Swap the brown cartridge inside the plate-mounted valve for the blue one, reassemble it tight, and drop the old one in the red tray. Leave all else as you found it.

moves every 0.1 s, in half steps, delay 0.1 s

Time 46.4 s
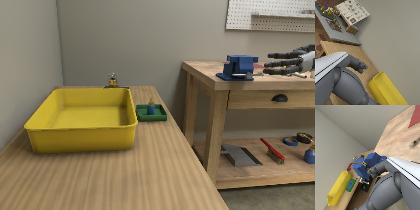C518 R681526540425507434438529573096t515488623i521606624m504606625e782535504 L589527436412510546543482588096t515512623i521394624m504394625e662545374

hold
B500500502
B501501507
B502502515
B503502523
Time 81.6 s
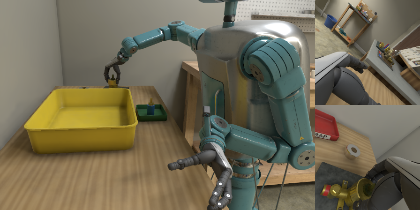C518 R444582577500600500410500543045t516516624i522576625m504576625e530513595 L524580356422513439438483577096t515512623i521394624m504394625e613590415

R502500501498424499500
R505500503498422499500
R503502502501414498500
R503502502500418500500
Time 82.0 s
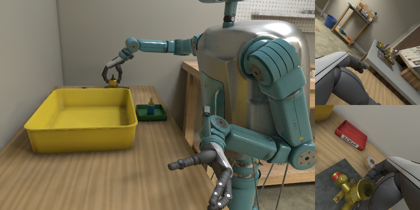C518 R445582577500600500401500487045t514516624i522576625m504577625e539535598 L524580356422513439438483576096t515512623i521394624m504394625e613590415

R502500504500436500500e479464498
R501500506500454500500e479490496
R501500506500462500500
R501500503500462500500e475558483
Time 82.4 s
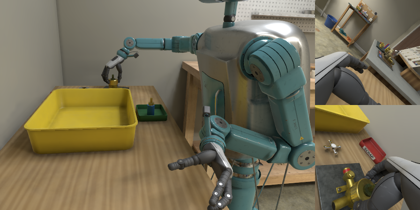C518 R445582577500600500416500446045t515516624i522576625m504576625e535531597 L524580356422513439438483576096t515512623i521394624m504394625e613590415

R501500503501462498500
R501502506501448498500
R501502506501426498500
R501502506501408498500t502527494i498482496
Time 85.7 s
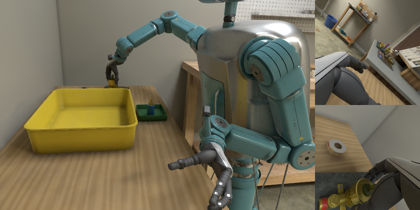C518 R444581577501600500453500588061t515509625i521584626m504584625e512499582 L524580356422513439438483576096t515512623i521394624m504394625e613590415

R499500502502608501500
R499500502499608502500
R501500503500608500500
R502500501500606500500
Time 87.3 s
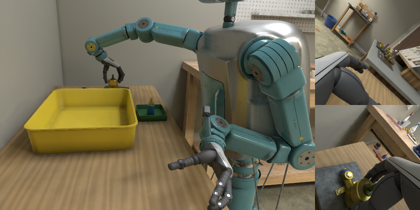C518 R444582578500600501591500541054t515512625i521581626m504580625e489513559 L524580356422513439438483576096t515512623i521394624m504394625e613590415

Ri500495500m500495500
Rt500504500i500495500m500499500
Rt500501500i500498500m500499500
Rt500512499i499492499m500496499
Rt501521496i499486497m500492498
Rt502526494i499483496m500490497
R500500500500484500500
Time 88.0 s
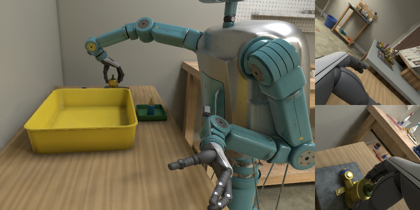C518 R444582578500600501591500541046t515516625i521576626m504577626e489513559 L524580356422513439438483576096t515512623i521394624m504394625e613590415

R500500500500460500500t502527494i499481496m501488497
R500498500500430500500
R498498499498406499500
R498500499498394499500
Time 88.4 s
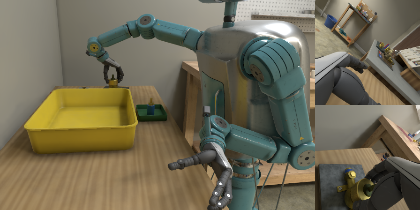C518 R444582578500600501576499565045t516516625i521576625m504576625e492507562 L524580356422513439438483576096t515512623i521394624m504394625e613590415

R498500499500390500500
R501498498500388500500
R501500498500388500500
R501500498500390500500
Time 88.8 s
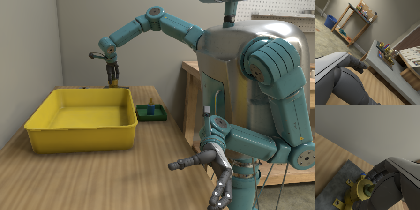C518 R444581577500600500506500600045t516516625i521575625m504576625e503499573 L524580356422513439438483576096t515512623i521394624m504394625e613590415

R501500498500390500500
R503500499498390499500
R504498501498394499500
R503500499500400500500t499527494e581560552
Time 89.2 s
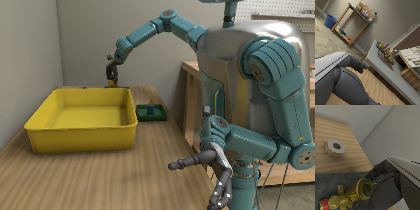C518 R444581577500600500432500573045t517516625i521575625m504576625e521502589 L524580356422513439438483577096t515512623i521394624m504394625e613590415

R504500498500406500500e553524526
R506502499501414498500
R503500502499424497500
R504500505498432499500
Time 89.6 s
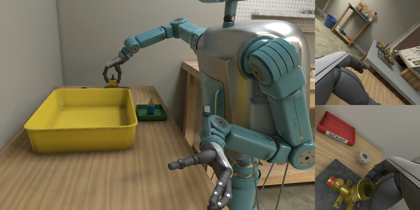C518 R444581576500600501401500512045t514516624i521576626m504577625e534509596 L524580356422513439438483577096t515512623i521394624m504394625e613590415

R503500507500436500500
R501500506501432498500
R501500506501422498500e489636502
R503500507500416500500
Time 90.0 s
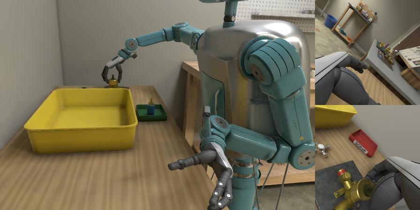C518 R445581577500600501407501463045t515516625i521575626m504576625e535518598 L524580356422513439438483576096t515512623i521394624m504394625e613590415

R503500507500410500500
R503500507501408498500
R501502506502402497500
R501502506501398498500
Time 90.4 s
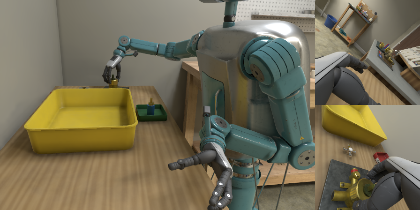C518 R445581577499600500447499415045t516516625i521576626m504576625e524542591 L524580356422513439438483576096t515512623i521394624m504394625e613590415

R501500506501418498500
R502500504501458498500
hold
hold
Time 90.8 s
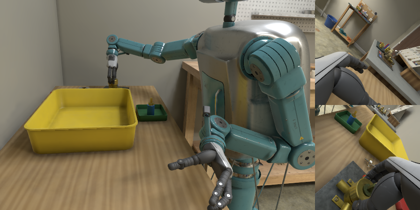C518 R445581577500600500500500400045t517516625i521575626m504576625e507542580 L524580356422513439438483576096t515512623i521394624m504394625e613590415

hold
Rt499514498i500491499m500495499
R501500503501506498500t500501500i500500501m500500501
R501500503501512498500t500499500i500501500m500501500
R502502504501522498500t500499500i499502500m500502500
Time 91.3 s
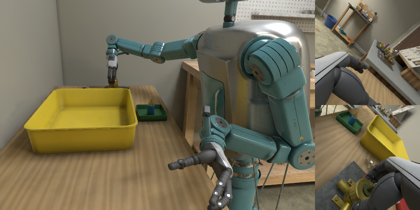C518 R445581577500600500499500400047t517514625i522577626m504577626e507542580 L524580356422513439438483576096t515512623i521394624m504394625e613590415

R502502504501542498500t500499499i499502499m500502499
R502502504500564500500t500498500i500502500m500503500
R502500504500584500500t500494500i500507500m500507500
R501498503500596500500t499496500i500507500e602454566
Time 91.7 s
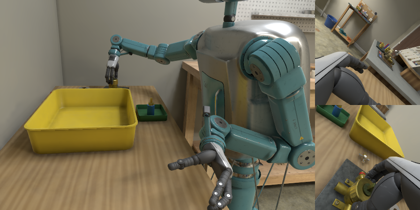C518 R445582577500600501471501404051t517512624i521579626m504579625e516544586 L524580356422513439438483576096t515512623i521394624m504394625e613590415

R500498500500600500500m500504500
R501500498499600502500t499500500i500501500
R499500497499590502500i500499500e541360518
R498500496499576502500
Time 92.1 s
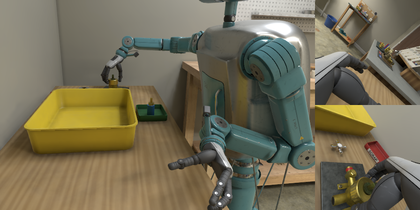C518 R445581578501600501416502446061t516509624i521586626m504584626e534528598 L524580356422513439438483577096t515512623i521394624m504394625e613590415

R497500501499570502500
R500502500499568502500e491446489
R498500499499570502500
R498500499499572502500e483508496
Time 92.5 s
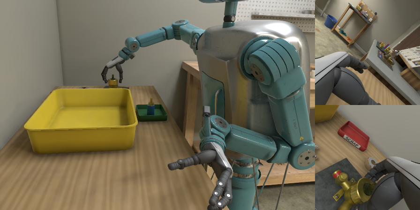C518 R445581577501600501400501496061t515509625i521585626m504584626e535510597 L524580356422513439438483576096t515512623i521394624m504394625e613590415

R498498503499578502500e474502492
R497498505500584500500e449472475
R496498502500590500500
R497500498500598500500
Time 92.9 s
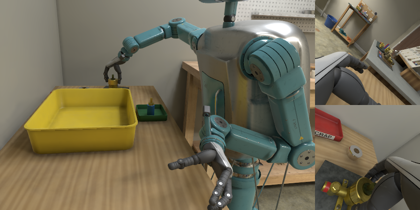C518 R445581577501600500413501550061t515509625i521585626m504584626e529508594 L524580356422513439438483576096t515512623i521394624m504394625e613590415

R498500499501606503500
R500502500502608501500
R499502502500608500500
R499500502500608500500
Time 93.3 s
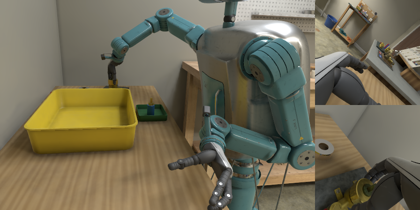C518 R444581577500600500470500595061t515509625i521585626m504584626e511499581 L524580356422513439438483576096t515512623i521394624m504394625e613590415

R499500502500606500500
R501500503500606500500
R502500501500606500500
R502500501502608501500
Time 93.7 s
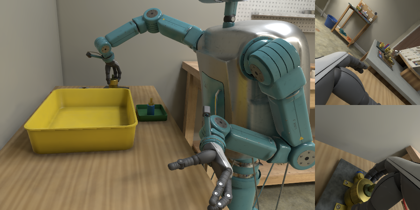C518 R444581578500600500547500588061t515509625i521585626m504584626e497503567 L524580356422513439438483576096t515512623i521394624m504394625e613590415

R500500500502598501500
R499500502500558500500
hold
hold
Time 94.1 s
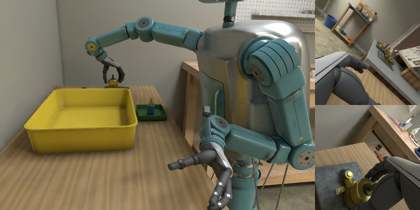C518 R444582578501600500591499542061t515509625i521585626m504584626e489513559 L524580356422513439438483576096t515512623i521394624m504394625e613590415

R500498500500500500500
hold
hold
Rt500503500i500498500m500496500
Rt500504500i500496500m500495500
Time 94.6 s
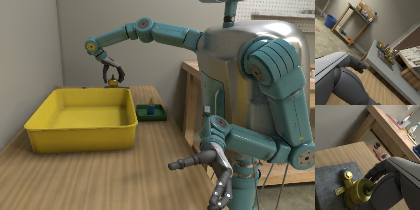C518 R444581578500600500591500541061t515509625i521585626m504584626e489513559 L524580356422513439438483576096t515512623i521394624m504394625e613590415

Rt500504500m500495500
Rt500504500i500496500m500495500
Rt500504500i500495500m500494500
Rt499504500i500495500m500494500
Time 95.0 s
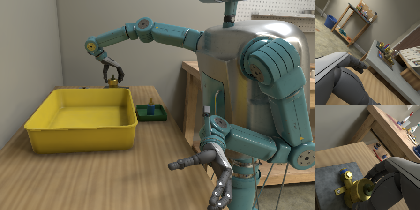C518 R444581578500600500591500541051t516513625i521580626m504578626e489513559 L524580356422513439438483576096t515512623i521394624m504394625e613590415

Rt499499500i500495500m500500499
Rt500504499i500496499m500497499
Rt501515498i499491498m501494498
Rt502525495i499485497m501490498
R500500500500494500500t502526494i499483496m501489497
R500500500500474500500t502526494i499482496m500488497
R499500502500450500500t501526494
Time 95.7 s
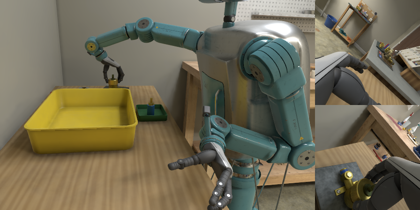C518 R445581578501600500590500543045t516516624i521576625m504577625e489512559 L524580356422513439438483576096t515512623i521394624m504394625e613590415

R497500501500420500500
R498500499500400500500
R498500499500390500500
R500500500500388500500
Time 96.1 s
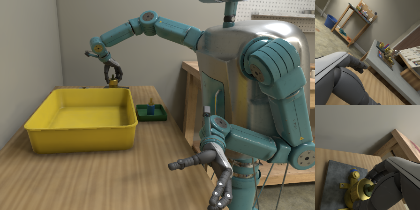C518 R444581578500600500556499583045t516516624i521576625m503576625e495503565 L524580356422513439438483576096t515512623i521394624m504394625e613590415

R501500498500390500500
R501500498498390499500
R501500498498390499500
R503500499500390500500
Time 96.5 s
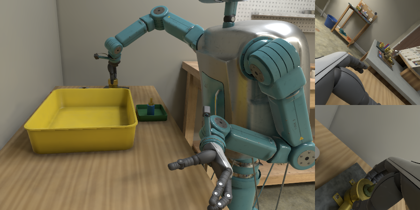C518 R444581577500600500478500598045t516516624i521575625m503576625e509498578 L524580356422513439438483576096t515512623i521394624m504394625e613590415

R503500499500392500500
R504500501500394500500
R503500499500402500500e578552545
R504502498498410499500t498526494e544508517
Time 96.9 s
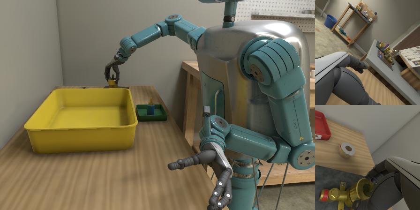C518 R444581577500600500415500553045t517516624i521576625m503576625e528508594 L524580356422513439438483577096t515512623i521394624m504394625e613590415

R504500501499418497500
R505500503500428500500
R504500505500434500500
R501500506499436497500
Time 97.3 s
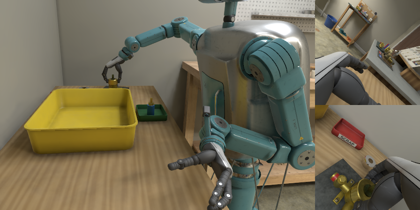C518 R445581576500600501400500494045t514516624i521576625m503577625e535508596 L524580356422513439438483576096t515512623i521394624m504394625e613590415

R501500506499428497500
R503500507500418500500e483640496
R503500507500412500500
R503500507501408498500
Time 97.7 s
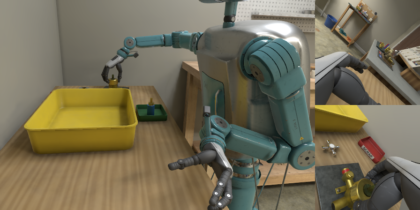C518 R445581577500600500417500444045t515516624i521576625m503576625e534529597 L524580356422513439438483576096t515512623i521394624m504394625e613590415

R501502506501404498500
R501502506501398498500
R501500506501402498500
R502500504501436498500
